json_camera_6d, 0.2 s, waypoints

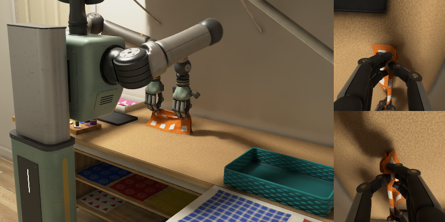R 78 21 1754, 4 94 35, -65 29 -70, 0, tips 0 -5 143, 23 2 144, 0 12 147, -23 3 144. L -54 -11 1855, 4 93 36, 66 -29 69, 0, tips 0 5 143, 23 -2 144, 0 -12 148, -23 -3 145. Base. Camera 1373, 3 -96 -28
{"right": {"position": [0.078, 0.021, 1.754], "rotation": [0.756, 0.205, -0.621, -0.653, 0.288, -0.700], "gripper": 0.000, "thumb": [0.000, -0.005, 0.143], "index": [0.023, 0.002, 0.144], "middle": [0.000, 0.012, 0.147], "ring": [-0.023, 0.003, 0.144]}, "left": {"position": [-0.054, -0.011, 1.855], "rotation": [-0.752, -0.209, 0.625, 0.658, -0.292, 0.694], "gripper": 0.000, "thumb": [0.000, 0.005, 0.143], "index": [0.023, -0.002, 0.144], "middle": [0.000, -0.012, 0.148], "ring": [-0.023, -0.003, 0.145]}, "base": [0.000, 0.000, 0.000]}

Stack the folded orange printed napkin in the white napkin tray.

{"right": {"position": [0.078, 0.002, 1.748], "rotation": [0.756, 0.202, -0.622, -0.651, 0.328, -0.685], "gripper": 0.000, "thumb": [0.000, 0.002, 0.139], "index": [0.023, 0.003, 0.145], "middle": [0.000, 0.003, 0.144], "ring": [-0.023, 0.002, 0.144]}, "left": {"position": [-0.053, -0.031, 1.850], "rotation": [-0.752, -0.213, 0.624, 0.657, -0.327, 0.680], "gripper": 0.000, "thumb": [0.000, -0.002, 0.140], "index": [0.023, -0.003, 0.144], "middle": [0.000, -0.001, 0.144], "ring": [-0.023, -0.002, 0.144]}, "base": [0.000, 0.000, 0.000]}
